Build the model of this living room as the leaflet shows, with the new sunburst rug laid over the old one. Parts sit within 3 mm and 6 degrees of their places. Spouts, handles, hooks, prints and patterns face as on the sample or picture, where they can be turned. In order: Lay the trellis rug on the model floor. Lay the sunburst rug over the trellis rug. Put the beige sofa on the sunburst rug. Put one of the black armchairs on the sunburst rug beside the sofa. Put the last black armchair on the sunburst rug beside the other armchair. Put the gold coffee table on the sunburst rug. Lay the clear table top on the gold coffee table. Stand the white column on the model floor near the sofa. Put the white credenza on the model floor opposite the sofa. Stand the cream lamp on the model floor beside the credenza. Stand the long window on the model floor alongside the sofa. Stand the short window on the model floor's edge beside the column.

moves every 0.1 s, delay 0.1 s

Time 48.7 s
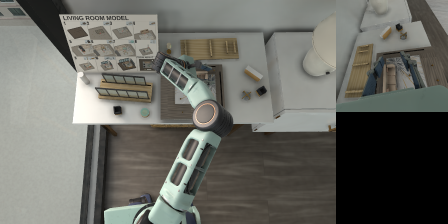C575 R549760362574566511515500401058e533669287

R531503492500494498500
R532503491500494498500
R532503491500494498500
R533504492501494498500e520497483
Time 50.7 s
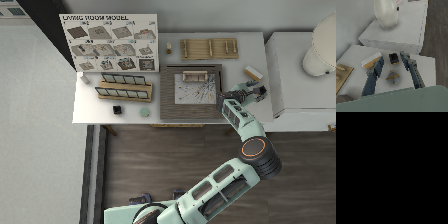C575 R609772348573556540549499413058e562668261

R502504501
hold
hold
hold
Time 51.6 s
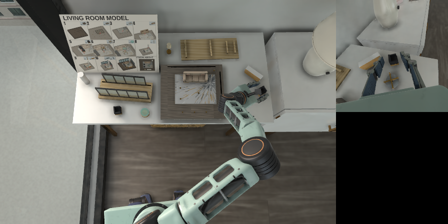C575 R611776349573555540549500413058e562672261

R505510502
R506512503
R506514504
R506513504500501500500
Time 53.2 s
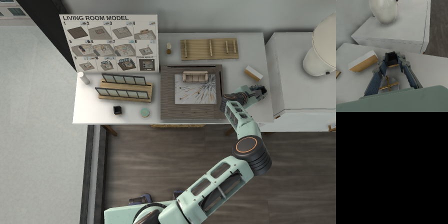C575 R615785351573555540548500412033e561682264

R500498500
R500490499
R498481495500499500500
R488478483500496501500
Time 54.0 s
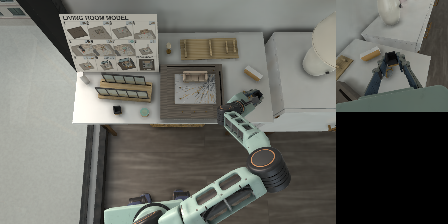C575 R599772339565555552562500422033e567663251

R438488489500481500500
R438490493500481500500
R437492497500480500500
R436494500500480500500
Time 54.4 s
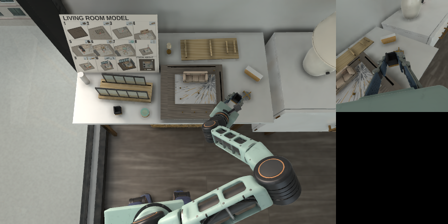C575 R573768336548556568582499442033e567657246

R436495502500480500500
R437496505500480500500
R437498508500480500500
R438501512500480501500
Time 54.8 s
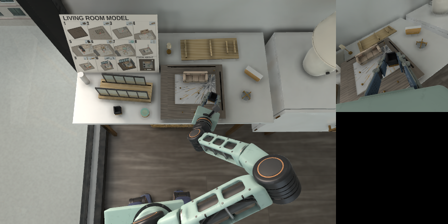C575 R545766338527556579595499469033e566656249

R439504515500481501500e492505519
R444507522500482500500
R452510527500485500500
R468512528500490500500
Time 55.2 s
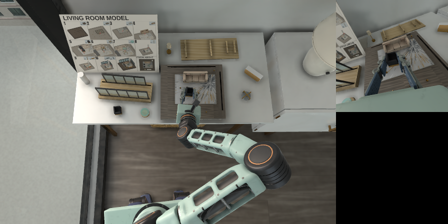C575 R521769347505556583600499494033e561660259

R484511523500495500500
R495507514500497501500
hold
hold
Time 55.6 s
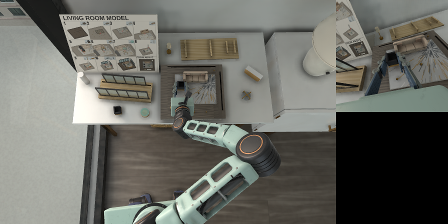C575 R517772354501556583600499500033e559664263

R500500499
R500501500
R500505500
R500508501500500499500
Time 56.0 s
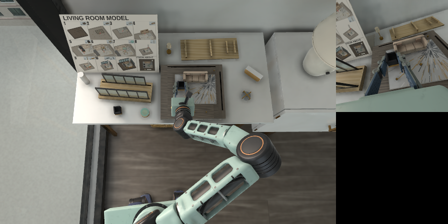C575 R517772354500556583600500500033e560664262

R500508501
R500506500
R500505500
R500505500
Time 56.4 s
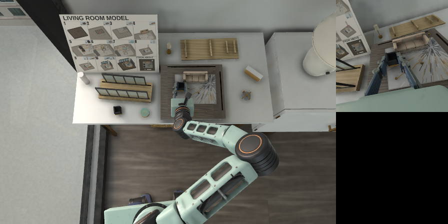C575 R517776354501556583600499500033e560667264

hold
hold
hold
hold
R500500500500501500517
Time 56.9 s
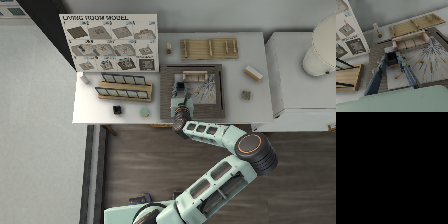C575 R517777354501556583600499500033e560668264

hold
R500501500500500500500
hold
R500498499
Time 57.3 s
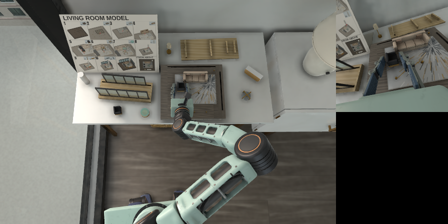C575 R517777354501556583600499499050e560668264

R500493496
R500488494
R500483491
R499481490e499479493
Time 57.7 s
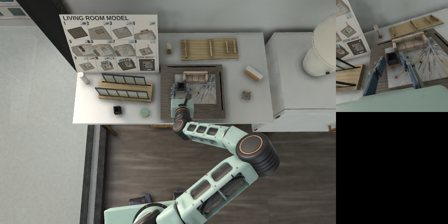C575 R517774352502556583600499499050e560666263

R499480489
R497482490
R493486490500499500500
R488490490
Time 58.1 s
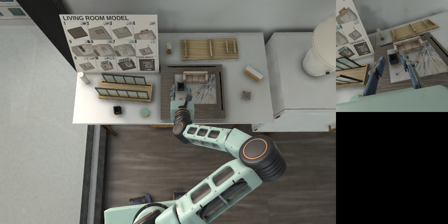C575 R516765347501556583600499499050e559656259

R482492489500499500500
R476494487499498500500
R471496486499498500500
R468498485500498500503
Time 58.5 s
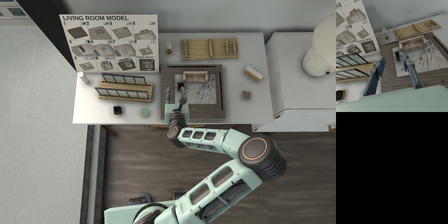C575 R508762343499557582600499501050e558654260

R465499485500497500500
R462500484499497500500e484505521
R459501484499497500500
R458503484499497500500
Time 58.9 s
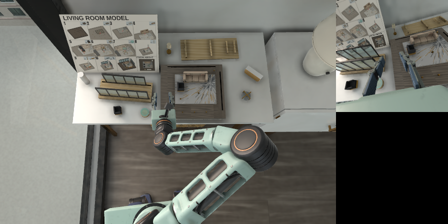C575 R491761335496557582600499505053e551656270

R457504485499497500500
R457505485499497500503
R457506486499497500500
R458507486499497500500
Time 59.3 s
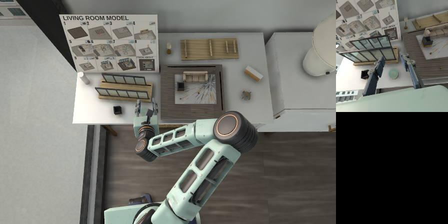C575 R472763329493558581600499510056e540664282

R460508488499497500500
R462509490
R466510491499498500500
R469511492499498500500
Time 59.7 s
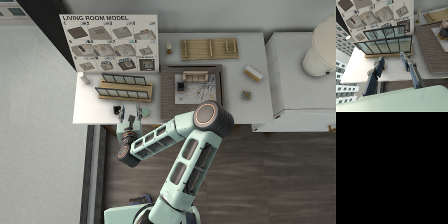C575 R455767324490559580599499513056e528674291

R473511495500498500500
R478511498500498501500
R483511499
R489510501499499500500
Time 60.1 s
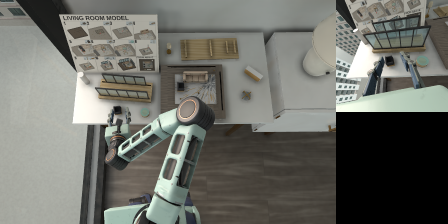C575 R444772322488560579599499516056e519682295

R494508502
R498505502
hold
R500500500
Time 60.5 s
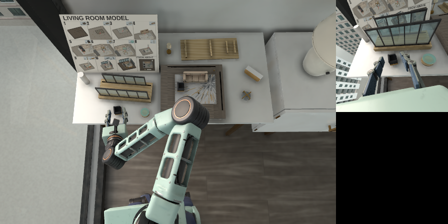C575 R441775322487560579599499516056e518683296

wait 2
R499503501
R499506503
R498509505500501500500
R498512506501502501500
